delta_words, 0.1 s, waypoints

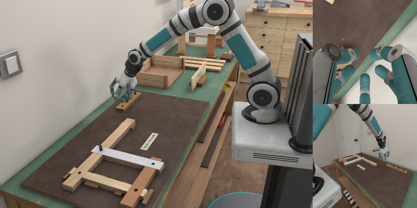R -205 619 1241, -43 88 19, -63 -44 64, 36, tips 0 -26 147, 25 -8 146, 15 21 146, -15 21 146, -24 -8 147. Base. Camera 743, -2 47 88, 100 3 0

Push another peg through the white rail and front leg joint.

R right 7 down 1 away 55 tipnear 5 cw 5 tipright 10 close 1t500501500i500500500m500500500r500500500l500500500 B499499500
